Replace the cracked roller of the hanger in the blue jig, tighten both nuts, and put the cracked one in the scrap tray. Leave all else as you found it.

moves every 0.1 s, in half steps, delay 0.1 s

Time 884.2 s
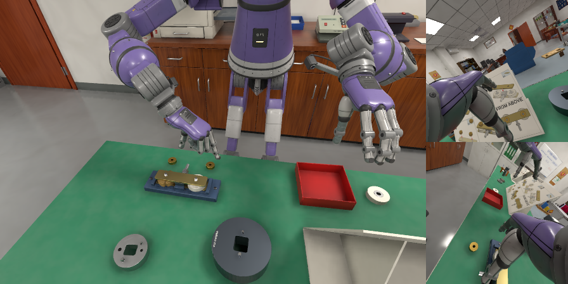C541 R485609369500600500590500457071t515488623i515605624m506543576r490540566e426548440 L564577334493590458498542591096t515512623i521394624m504394625r487393622e627572414

R492504492500524500500t500511501i500489501
R490506490500530500500t500513501i500490500
R490504490500532500500i500494498
R488504490500534500500t500505499i500492490
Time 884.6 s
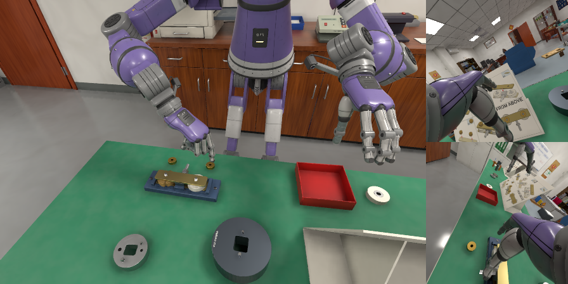C541 R483610367500600500582500443051t515501626i515591626m506543575r490540566e425549442 L564577334493590458498542591096t515512623i521394624m504394625r487393622e627572414

R488504488498534500500t500501497i501489482
R488506488498534500500t500505493i501490484
R488506490500534500500t500510485i500498492
R490504488500534500500t500510484i500498498e498502504
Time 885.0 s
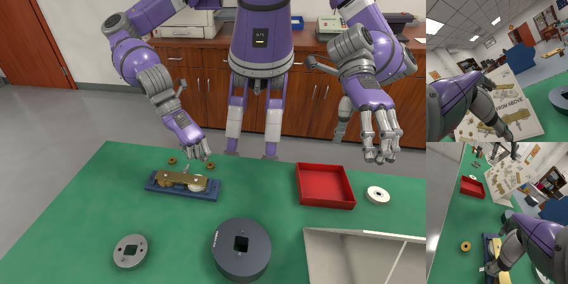C541 R481611365500600500565500424038t516508621i516578608m506543575r490540566e424549444 L564577334493590458498542591096t515512623i521394624m504394625r487393622e627572414

R490504488500532500500t500507492
R488504488500534500500t500501504i501494499m500500498r500500499
R488504490500534500500t500501498i500499500m501500500r500500501
R490506490498534502500t500502497i500498500m501500500r499500500
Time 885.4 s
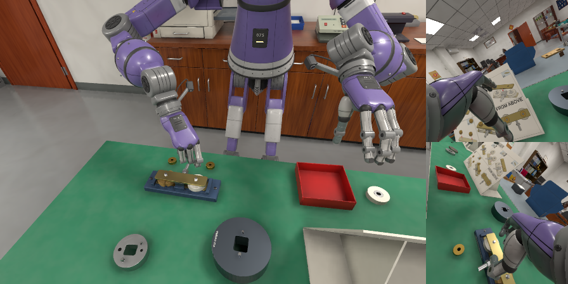C541 R478611362501600500545500411029t516515612i517574607m506543574r490540565e425551444 L564577334493590458498542591096t515512623i521394624m504394625r487393622e627572414

R490506488498534502500t499498497i499502501m500500501r500500501
R490506488500534500500t500498500i500501500
R488504490500534500500t501501498
R488506490500534500500i500501500
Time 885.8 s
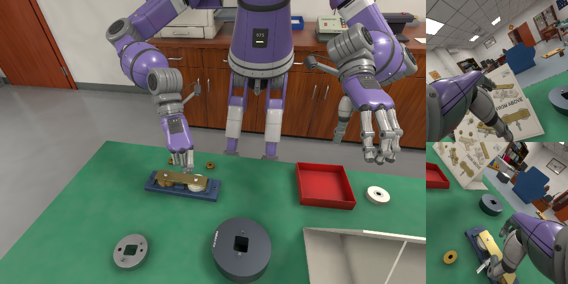C541 R476613360500600500522500402029t516515609i516576608m506543574r490540566e427555444 L564577334493590458498542591096t515512623i521394624m504394625r487393622e627572414

R490504490500534500500t500502498
R490506490500534502500
R490506488500534502500
R488522488500532500500
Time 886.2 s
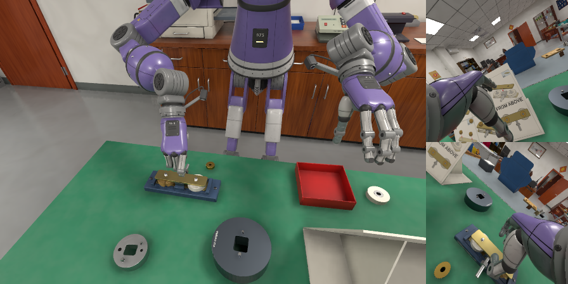C541 R474614358500600500497500400027t516518606i516576608m506543574r490540566e430559443 L564577334493590458498542591096t515512623i521394624m504394625r487393622e627572414

R490536490500530500500e520520490
R494544494500522502500
R498540498
R500538500
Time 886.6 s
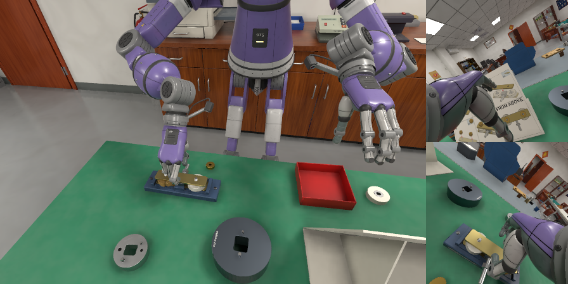C541 R472621356500600500478500402027t516518606i516576608m506543574r490540566e434563442 L564577334493590458498542591096t515512623i521394624m504394625r487393622e627572414

R500528500
R500516500
hold
hold
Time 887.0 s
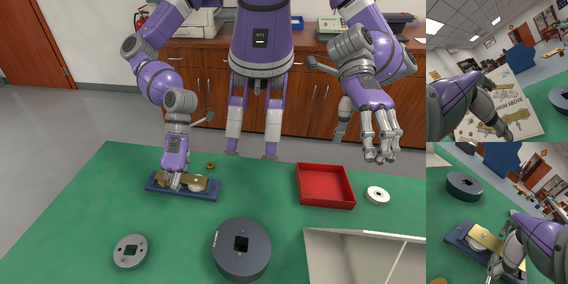C541 R472626356500600500478500402027t516518606i516576608m506543574r490540566e435564442 L564577334493590458498542591096t515512623i521394624m504394625r487393622e627572414

hold
Lr500501500
Li501500500m501500500r500518501
Li502500500r501548490
Li502500500m502500500r502562461
Lr502543450
